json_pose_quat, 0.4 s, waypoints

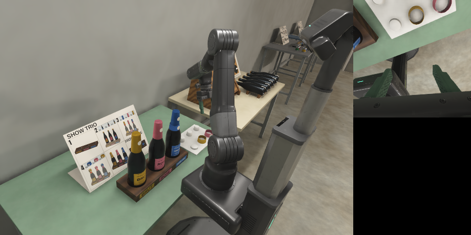R 365 -281 983, -37 8 -92, -20 -98 -1, 76. Base. Camera -273 687 1609, 57 -63 -52, -70 -71 9
{"arm": {"position": [0.365, -0.281, 0.983], "rotation": [0.024, -0.976, 0.095, 0.193], "gripper": 0.076}, "base": [0.000, 0.000, 0.000]}

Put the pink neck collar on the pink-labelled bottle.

{"arm": {"position": [0.365, -0.372, 0.865], "rotation": [0.026, -0.976, 0.153, 0.151]}}
